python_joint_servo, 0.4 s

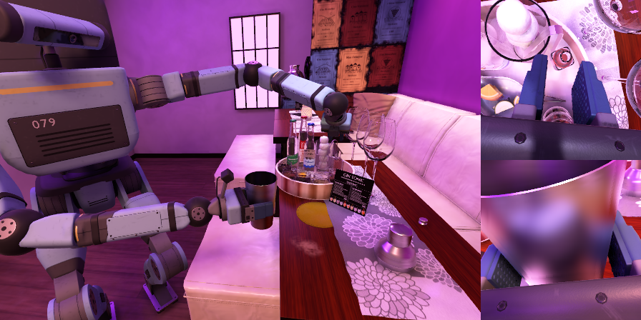R joints 52 -14 -73 57 -160 -1 -155, 615 353 866, 40 91 0, 91 -40 0, 75. L joints 109 70 -125 74 65 -95 -61, 545 790 941, -27 59 -76, 91 42 0, 27. Torso joints 214. Camera 1031 -8 1207, -76 54 -37, 60 80 -6
right.servo_j([0.901, -0.244, -1.277, 1.003, -2.786, -0.010, -2.709])
right.gripper.move(0.075)
left.servo_j([1.895, 1.223, -2.174, 1.294, 1.139, -1.651, -1.069])
left.gripper.move(0.027)
torso.move(0.214)

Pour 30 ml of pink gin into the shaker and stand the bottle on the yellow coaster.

right.gripper.move(0.065)
left.servo_j([1.826, 1.188, -2.169, 1.225, 1.156, -1.590, -1.070])
